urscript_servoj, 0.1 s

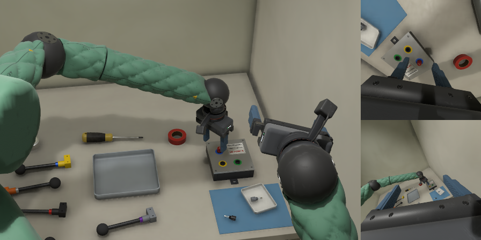R joints 37 37 -7 144 -121 81 34, 602 -175 644, 72 62 -31, 58 -79 -22, 110. L joints 79 31 -106 70 -96 62 -140, 938 226 99, 9 0 -100, 3 100 0, 59. Torso joints 864. Camera -128 -553 1340, 57 49 -66, 66 -75 1
servoj([0.6532, 0.6522, -0.1226, 2.5197, -2.1033, 1.4193, 0.5980]) # right
rq_move(0) # right
servoj([1.3724, 0.5456, -1.8433, 1.2141, -1.6753, 1.0872, -2.4458]) # left
rq_move(117) # left
set_torso([0.864])

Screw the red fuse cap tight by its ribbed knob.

servoj([1.4199, 0.6512, -1.8743, 1.4503, -1.8371, 1.0226, -2.2552]) # left
rq_move(107) # left
